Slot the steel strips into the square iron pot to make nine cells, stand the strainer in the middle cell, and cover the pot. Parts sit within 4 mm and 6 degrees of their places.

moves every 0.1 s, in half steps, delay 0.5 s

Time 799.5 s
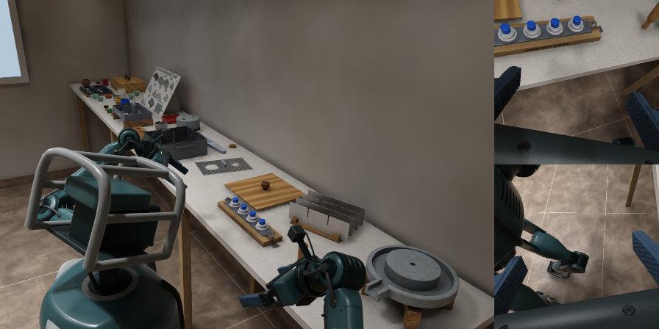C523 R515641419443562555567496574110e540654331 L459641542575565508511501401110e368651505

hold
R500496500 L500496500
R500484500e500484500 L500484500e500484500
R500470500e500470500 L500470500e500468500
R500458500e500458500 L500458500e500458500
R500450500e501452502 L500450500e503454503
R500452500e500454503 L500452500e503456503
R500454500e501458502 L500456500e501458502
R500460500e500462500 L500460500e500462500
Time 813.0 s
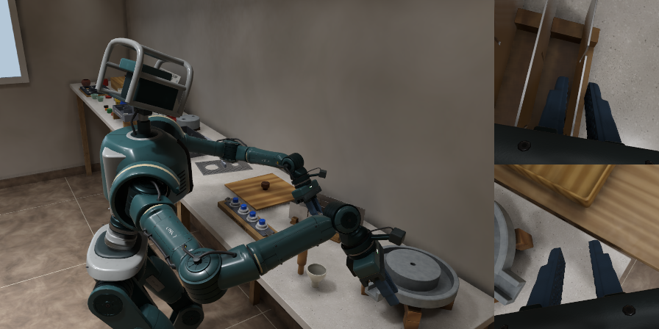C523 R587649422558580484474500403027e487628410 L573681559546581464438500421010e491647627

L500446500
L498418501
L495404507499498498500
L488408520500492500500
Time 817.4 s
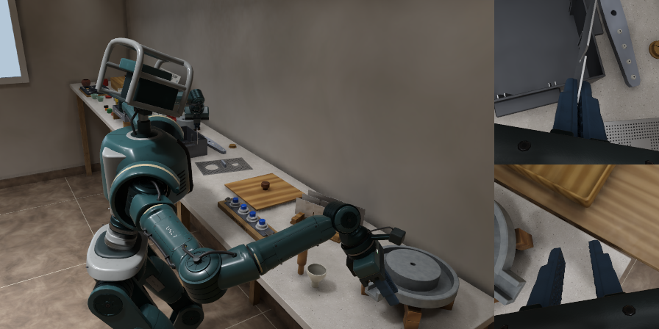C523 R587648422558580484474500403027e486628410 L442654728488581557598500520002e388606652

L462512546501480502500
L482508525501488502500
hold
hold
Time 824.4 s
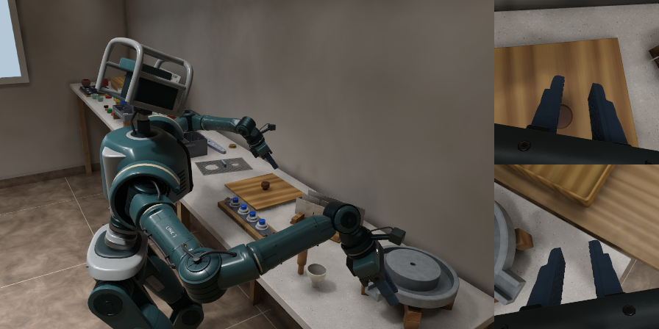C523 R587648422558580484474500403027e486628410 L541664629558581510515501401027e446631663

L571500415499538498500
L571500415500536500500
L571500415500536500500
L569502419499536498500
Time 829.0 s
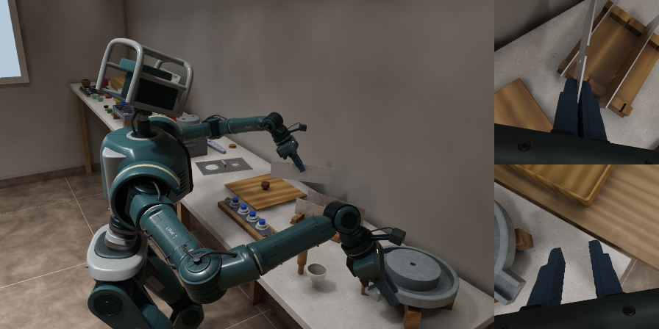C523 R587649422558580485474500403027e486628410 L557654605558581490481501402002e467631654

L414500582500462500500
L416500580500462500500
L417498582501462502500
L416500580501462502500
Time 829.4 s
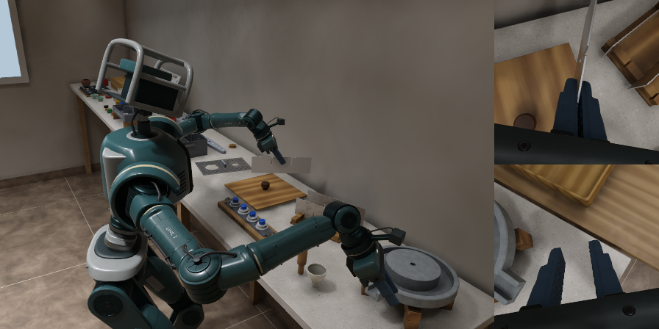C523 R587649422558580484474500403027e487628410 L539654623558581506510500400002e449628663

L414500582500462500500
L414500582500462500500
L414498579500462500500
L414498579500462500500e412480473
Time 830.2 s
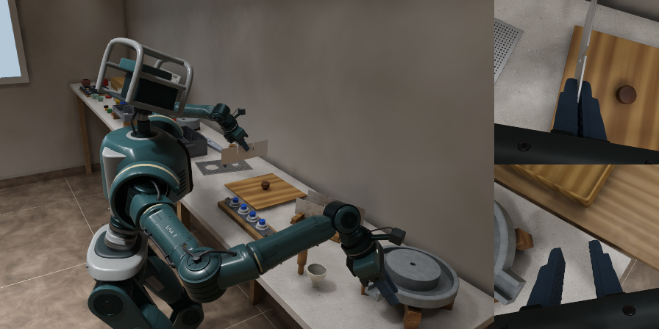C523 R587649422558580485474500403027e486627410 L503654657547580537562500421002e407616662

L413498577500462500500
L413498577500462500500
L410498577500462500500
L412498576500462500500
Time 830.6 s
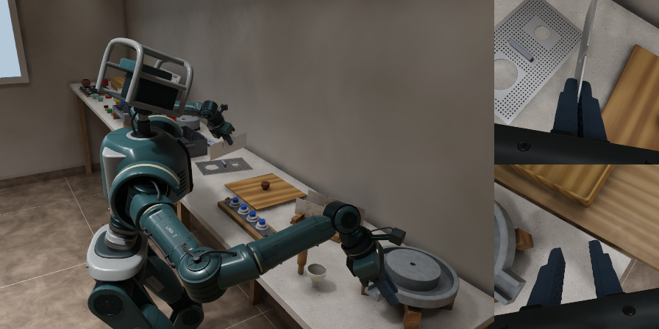C523 R587649422558580484474500403027e486627410 L484654674534581548581500442002e390612655

L412498576500462500500
L414498574501462502500e482498484
L411498574501462502500e487498487
L411498574500462500500e491502492
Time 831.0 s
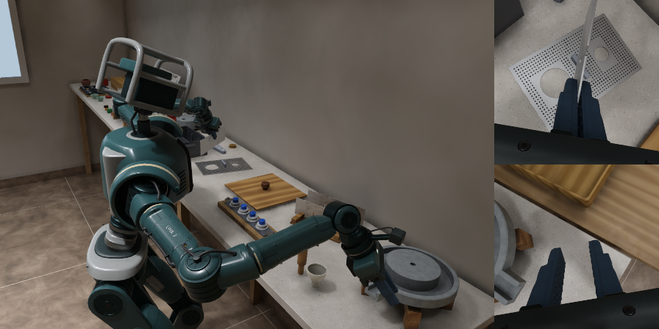C523 R587649422558580484474500403027e486627410 L465654690520581556594500467002e380610647

L412496573502462499500
L412496573503462500500
L414498572501462502500
L412498573500462500500
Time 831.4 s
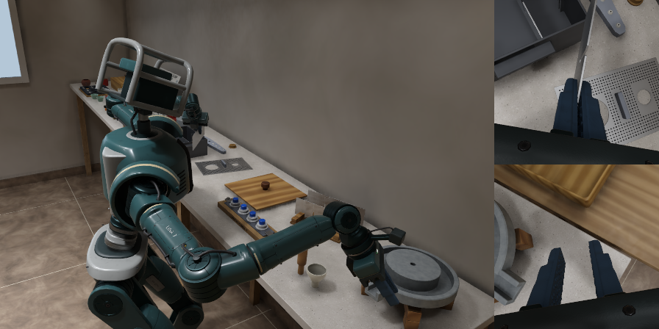C523 R587649422558580484474500403027e486627410 L446654707503581559600500495002e376609643

L414500572500464500500
L419504568501466502500
L431508558501470502500e523514522
L445512547503476500500e521512519
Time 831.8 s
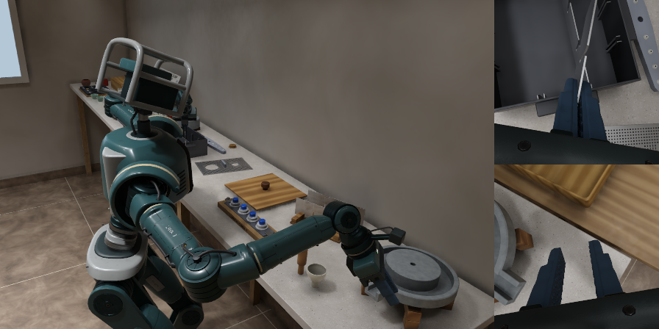C523 R587649422558580485474500403027e486627410 L427654722486581558597500523002e376608644

L464510529502484499500e514510514
L486504511500492500500e508504507
Le504498502
hold
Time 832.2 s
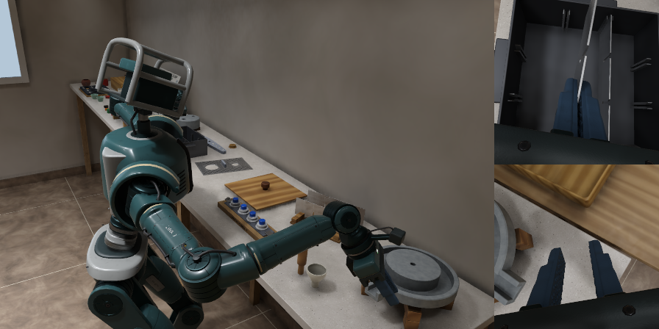C523 R587649422558580484474500403027e486627410 L409655737472581552588500547002e380609647

hold
L500498500
L500504500
L502514499
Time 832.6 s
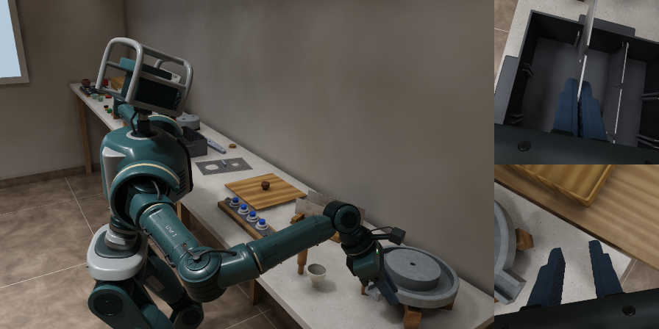C523 R587649422558580484474500403027e486627410 L404657741468581550584500554002e382610649

L502526499
L502536499
L500542497
L500544497
L498554501
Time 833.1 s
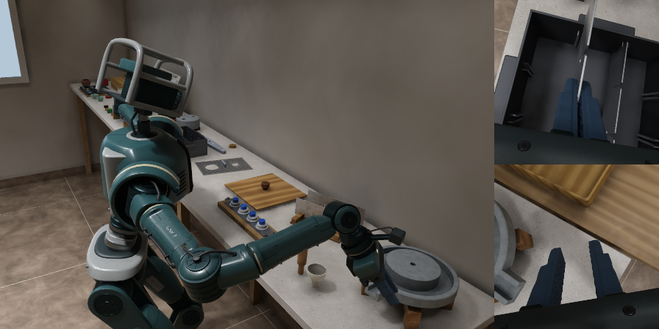C523 R587649422558580484474500403027e486627410 L404657741468581550584500554002e382610649

L498558504e506518508
L497554503501500502500e505518506
L496550501
L496544501
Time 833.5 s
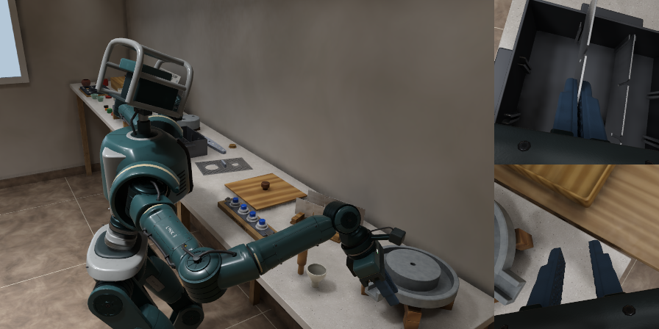C523 R587649422558580485474500403027e486627410 L405665740468580551584500553002e382611650

L497532503
L497516503
hold
L500502500
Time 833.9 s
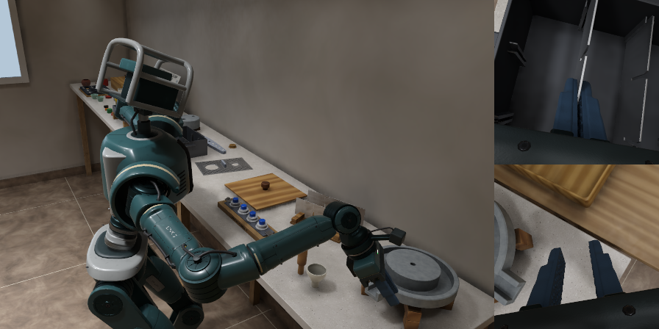C523 R587649422558580485474500403027e486627410 L405677740468581550585500553002e384615651

hold
hold
L500502500501500502525
hold
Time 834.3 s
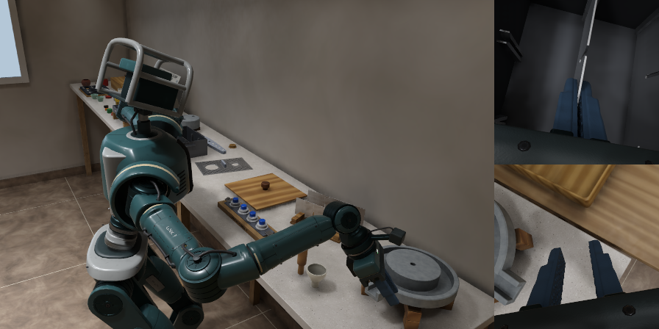C523 R587649422558580484474500403027e486627410 L405683740468581550585500553002e385616652

hold
hold
hold
L500500500
hold
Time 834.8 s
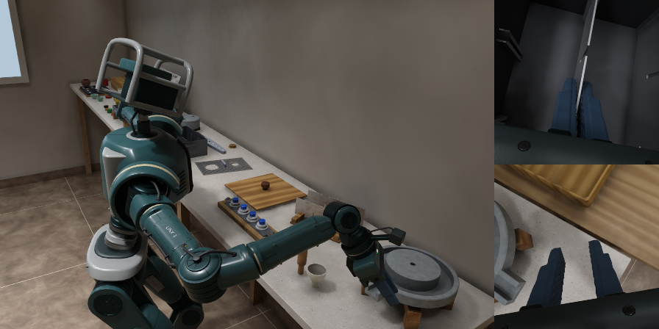C523 R587649422558580484474500403027e486627410 L405683740468581550585500553013e385616652

hold
L500496500
L500486500
L502468499
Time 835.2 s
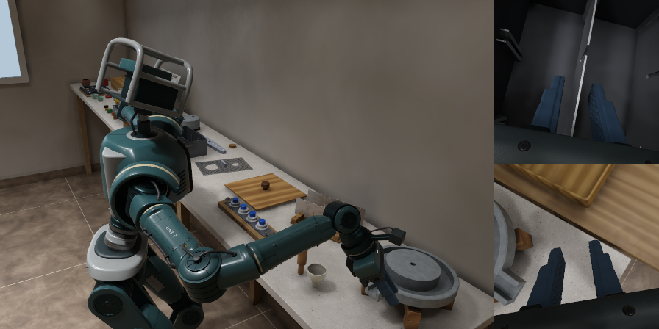C523 R587649422558580484474500403027e486627410 L405683740468580550585500553027e385616652

L505446496500502500500
L516434487500508500500
L531432475500514500500e478486482
L551444462500520500500
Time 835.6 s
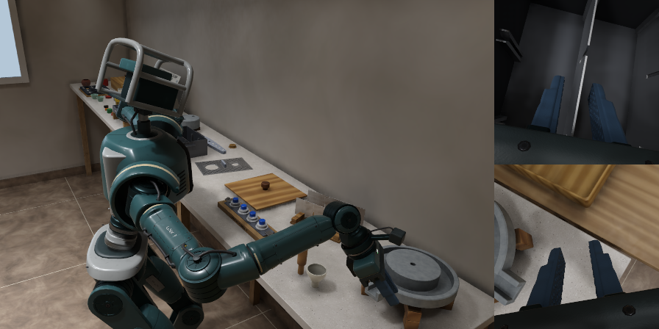C523 R587649422558580484474500403027e486627410 L405682740468580550585500553027e385615652

L571464448500528500500
L582482439500534500500
L587494436500536500500
L590500433500538500500e491502492
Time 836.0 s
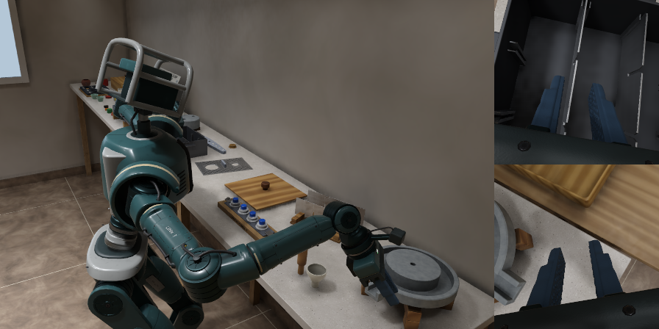C523 R587649422558580484474500403027e486627410 L408669737471580552588500548027e381612649

L591502432500538500500e495506497
L592500429500538500500
L592500429497538500500
L590502430497538500500
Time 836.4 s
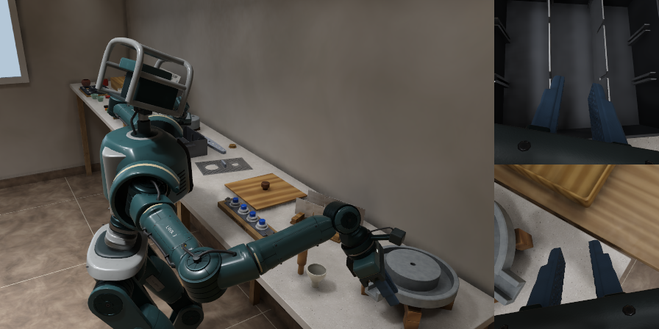C523 R587649422558580484474500403027e486627410 L425664725484580558596500527027e377609645

L590502430500538500500
L592502429500538500500
L592502429500538500500e526512523
L592500429499538498500e530514525
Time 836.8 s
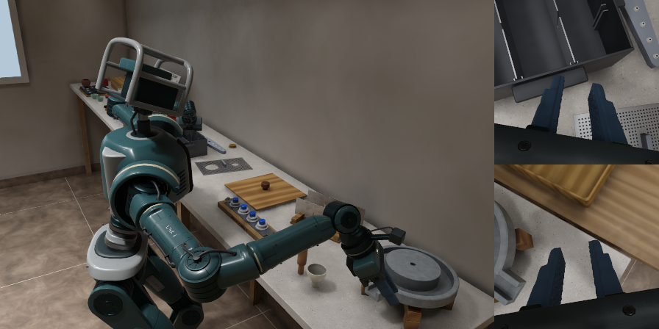C523 R587649422558580484474500403027e486627410 L445664710500580560600501499027e377609645

L592500429499538498500e538514528
L591500427500538500500e545510531
L591500427500538500500e553512531
L589502426500538500500e559520532
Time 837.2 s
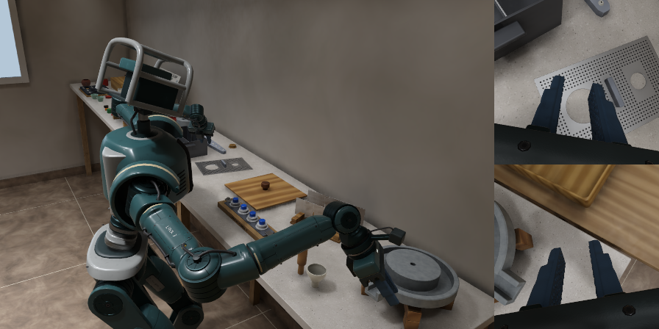C523 R587649422558580484474500403027e486627410 L464664695517580558596501471027e382610649

L589500426499536498500
L589500426499536498500
L589502426500538500500
L588500427500538500500
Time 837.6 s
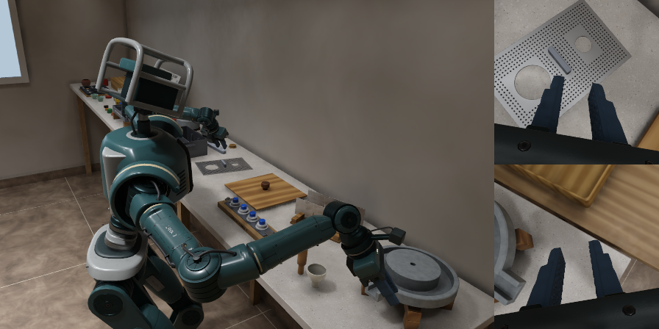C523 R587649422558580484474500403027e486627410 L484664680532580550584501445027e391613656

L588500424499538498500
L588500424499538498500
L588500424500538500500
L586500426500538500500
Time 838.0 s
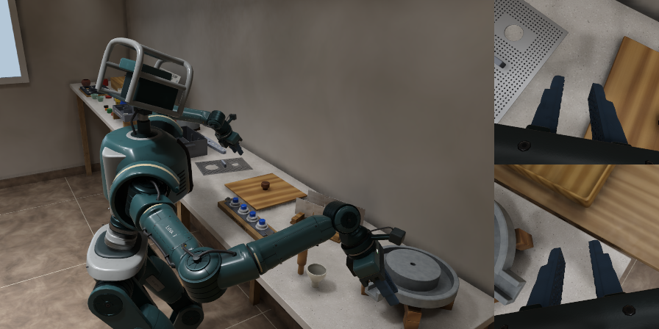C523 R587649422558580484474500403027e486627410 L503664664545580540566501425027e406617662

L586500426499538498500
L586500426499538498500
L585500424502536499500
L585498424502536499500e589514480
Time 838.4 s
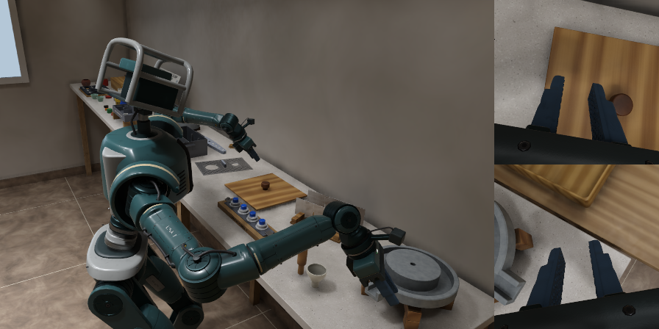C523 R587649422558580484474500403027e486627410 L522664648554580525542500409027e424622665

L584498425499538498500e587506474
L584500425499538498500e583510469
L584500425499538498500
L582500424500538500500
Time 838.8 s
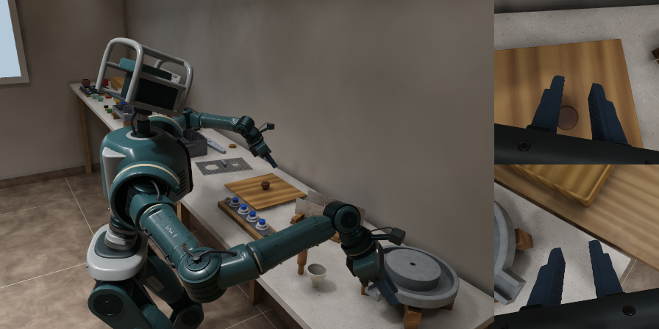C523 R587649422558580484474500403027e486627410 L541664632559580509515500401027e444628664

L582500424500536500500
L581500425499536498500
L584500425499538498500
L581502428500536497500
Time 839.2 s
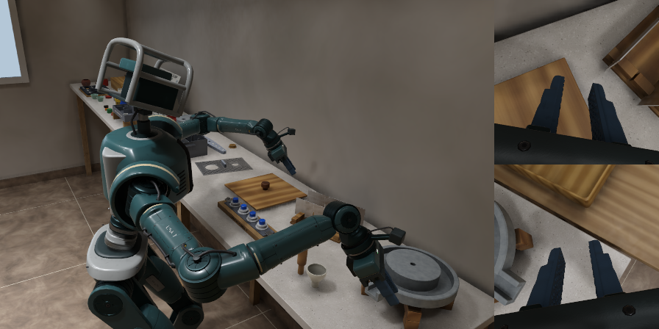C523 R587648422558580484474500403027e486627410 L559664616559580492487500401027e462630657

L576506429500534497500
L565510440500530500500
L552514453500524500500
L533512471502516499500
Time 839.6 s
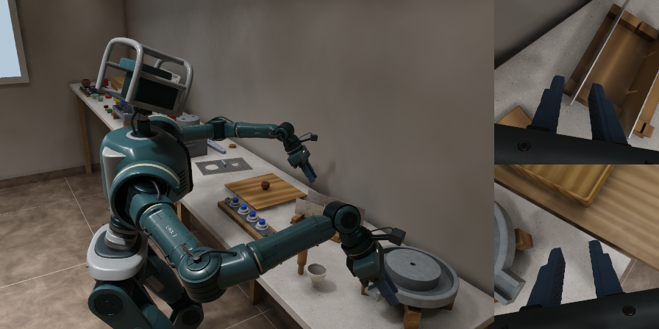C523 R587649422558580484474500403027e486627410 L577664599554580476460499408027e480632645

L514506489
hold
L500500503
hold
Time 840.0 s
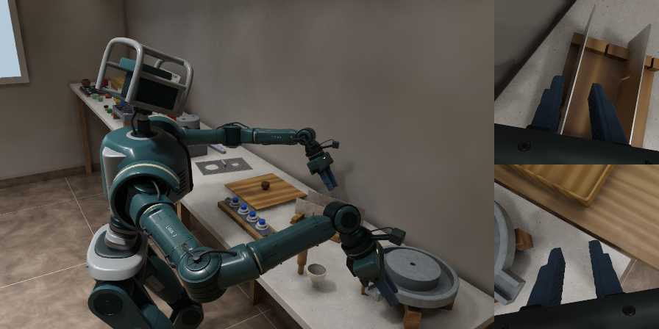C523 R587649422558580484474500403027e486627410 L591666586548580464440499420027e494632628

L500512500
L500530500
L500546503
L500554503
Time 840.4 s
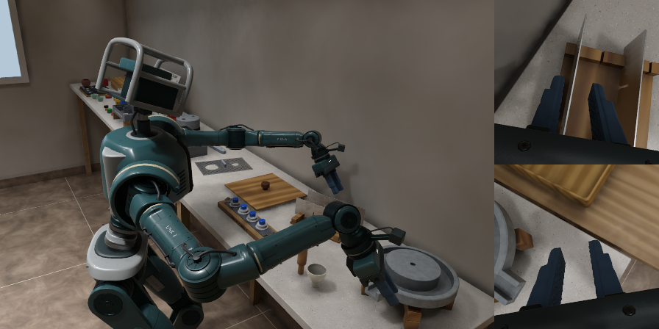C523 R587649422558580484474500403027e486627410 L593667585547580463438500422027e496632625

L498550501
L500540500
L500526500
hold
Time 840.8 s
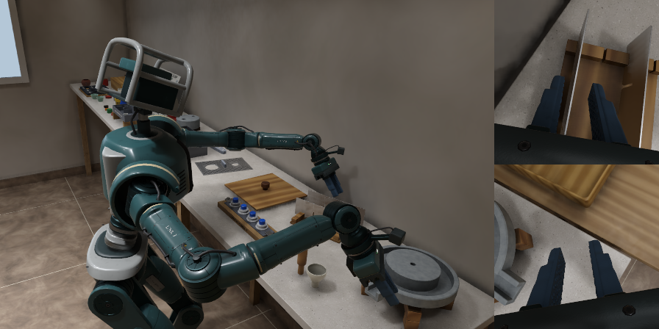C523 R587649422558580484474500403027e486627410 L593672585547580463438500422027e495635625

L500502500502500499500
hold
hold
L500498500500500500473
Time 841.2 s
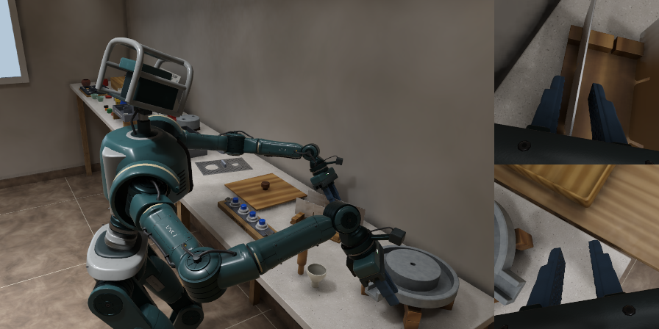C523 R587649422558580484474500403027e486627410 L593681585547580463438500422027e495639625

hold
hold
hold
hold
hold
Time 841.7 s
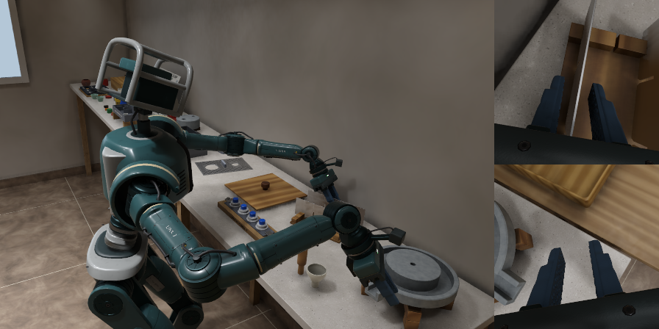C523 R587649422558580484474500403027e486627410 L593681585548580464438501422027e495639625

L500490500
L500468500
L500442500
L500420500
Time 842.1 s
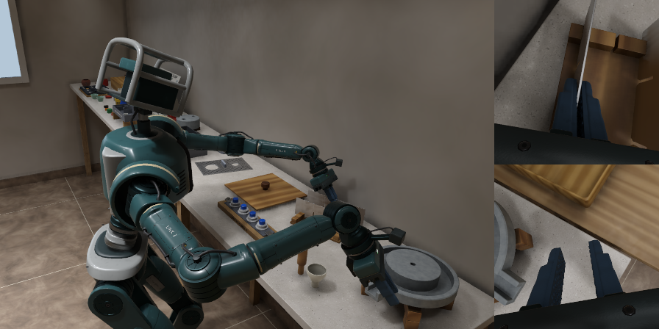C523 R587649422558580484474500403027e486627410 L593681585548580464438501422002e495639625

L496408501
L491402505
L483406508498498501500
L479410512
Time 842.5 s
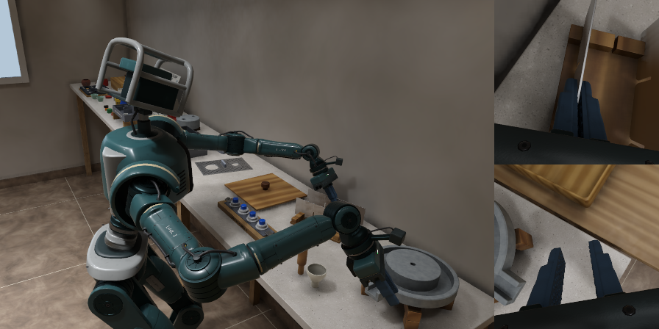C523 R587649422558580484474500403027e486627410 L593677585547580464438501422002e495636625

L476424514
L476440512
L483462508
hold
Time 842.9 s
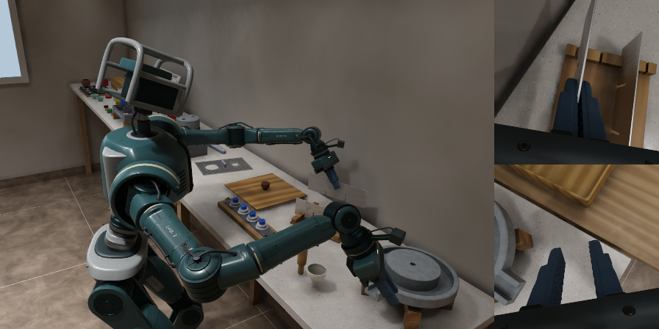C523 R587649422558580484474500403027e486627410 L592658586547580464438501421002e495627628

L500496500
hold
hold
B497502503
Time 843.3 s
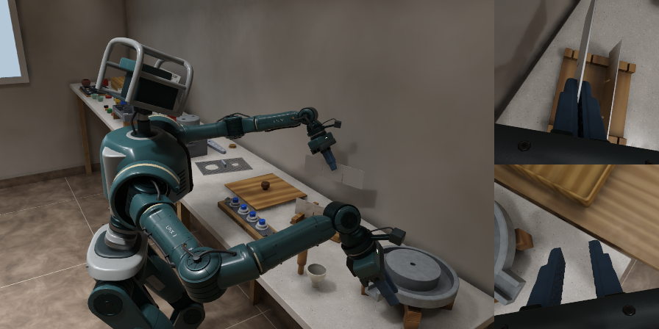C523 R587649422558580484474500403027e486627410 L587643588547580464439501421002e493621631

B487506510
L497498503 B472513521
L493494503499498498500 B459519530
L493494503 B451523536
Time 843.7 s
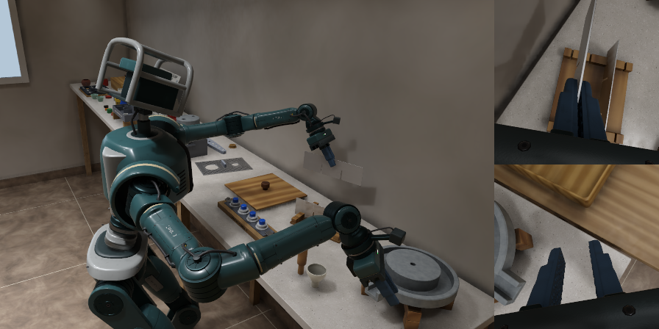C523 R587649422558580484474500403027e486627410 L587642589547580464439500421002e493621631

B449523538
B451522537
B460518531
B472513521
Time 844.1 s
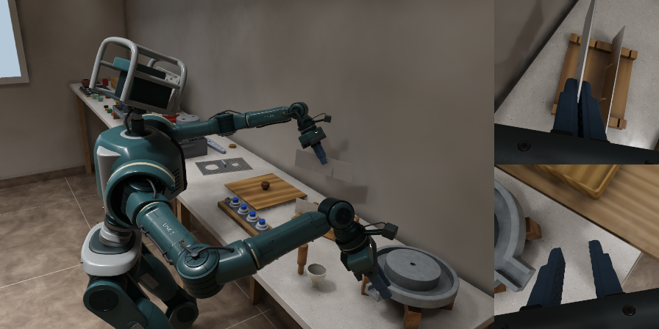C523 R582649435559580488479500402027e482627417 L572642601549580467444500417002e476621638

B486507511
B498504507
B504507515
B505516530
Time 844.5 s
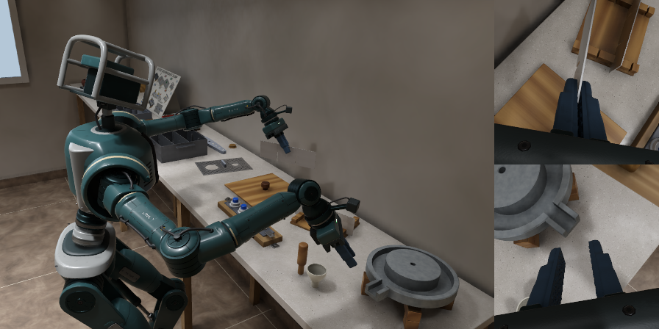C523 R569648459560579494490500401027e472627430 L541642622553580472453500412002e442621650

B505524543
B505530553
B505532559
B506533560
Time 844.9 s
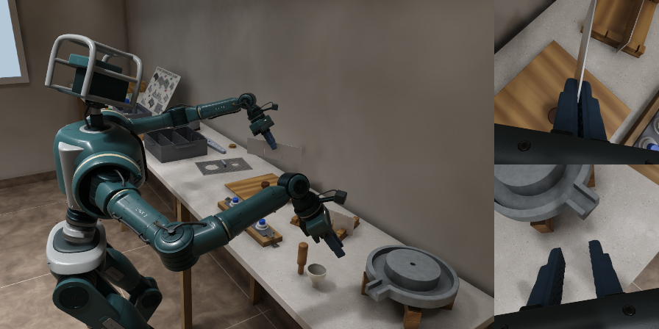C523 R569649466560580496493500400027e472627435 L535642629554580474456501410002e434621653

B506532558
B505529551
B504523542
B503515529
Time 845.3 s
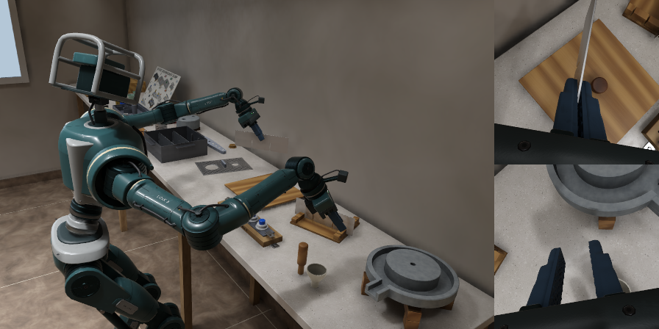C523 R575649506560580505508500400027e485627460 L518642662557580482470500405002e415621671

B502508516
hold
hold
R500500497500500500500
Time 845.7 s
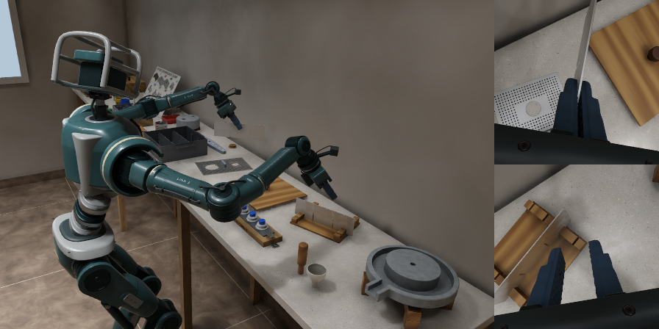C523 R576648549559580514524500403027e494627489 L495642694559580491485500401002e392621686

hold
hold
hold
hold
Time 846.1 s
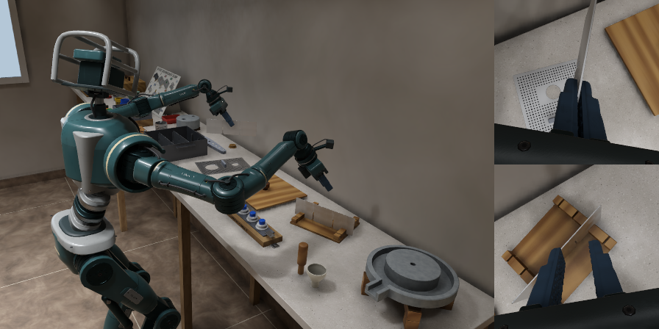C523 R575649556558580516526500404027e495627494 L491642699559580493488500401002e388621688

R503506503500508500500
R503512507500516500500
R504518512500524500500
R506522513500530500500
R507524515500534500500
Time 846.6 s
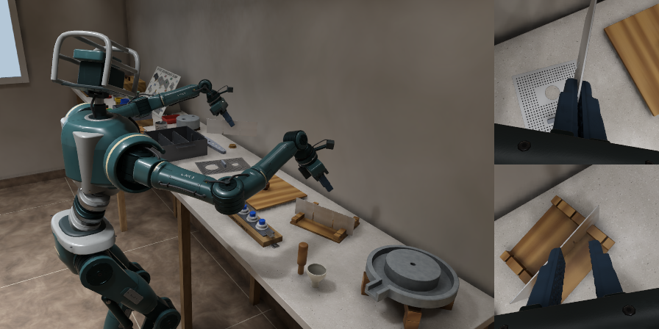C523 R576649555558580516526500404027e495627494 L491642699559580493488500401002e388621688

R508526517500536500500
R508526517500538500500
R507526518500536500500
R505526516499536498500
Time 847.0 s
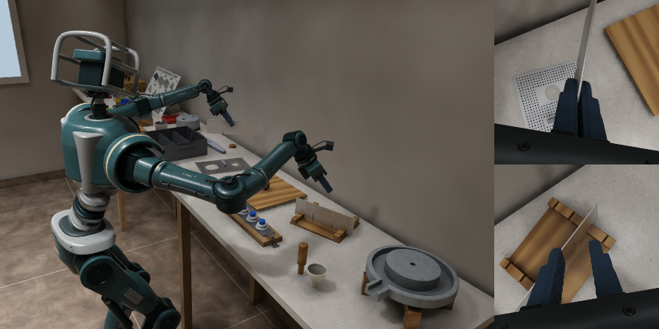C523 R576651557560580508513500401027e497628499 L491642699559580493488500401002e388621688

R505526516499536498500
R505524516500536500500
R505522516500536500500
R505522516500534500500
